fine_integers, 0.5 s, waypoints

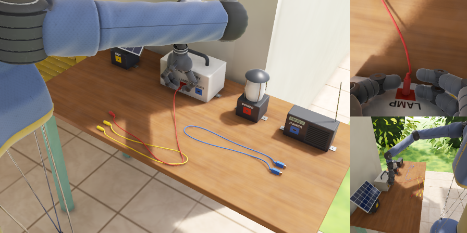R 814 -123 44, 0 0 -100, -13 99 0, 23, tips 0 -24 159, 15 22 160, -15 22 160. Base. Camera -352 -986 1068, 62 47 -63, 61 -79 2
81406,-12333,4404,-2073,31337,13,2296,0,-2381,15933,1517,2179,15953,-1517,2152,15997,0,0,0

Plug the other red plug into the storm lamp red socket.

80098,-12496,6370,-2082,31338,6,2285,0,-2335,15856,1517,2196,15950,-1517,2189,15961,6,-1,2
